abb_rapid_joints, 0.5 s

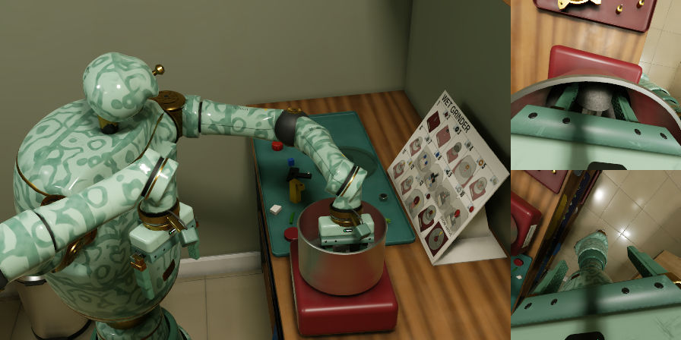R joints 162 55 -122 132 164 -105 116, 312 -229 327, 1 0 -100, -29 -96 0, 110. L joints 91 18 -80 76 116 -101 20, 571 46 150, 7 -21 -97, -93 -38 1, 57. Torso joints 317. Base. Camera 767 -914 1091, -31 76 -57, 94 34 -6
T_ROB_R: MoveAbsJ [162.2,54.9,-121.8,131.7,163.5,-105.3,115.8], vmax, fine, tool0;
T_ROB_R: g_MoveTo 110.0;
T_ROB_L: MoveAbsJ [91.1,18.4,-79.6,75.9,116.0,-101.0,20.0], vmax, fine, tool0;
T_ROB_L: g_MoveTo 56.9;
Set_torso [317.4];
Set_base [0.0,0.0,0.0];

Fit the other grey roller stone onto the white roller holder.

T_ROB_L: MoveAbsJ [91.6,18.3,-79.5,75.8,116.7,-101.4,20.3], vmax, fine, tool0;
T_ROB_L: g_MoveTo 71.9;
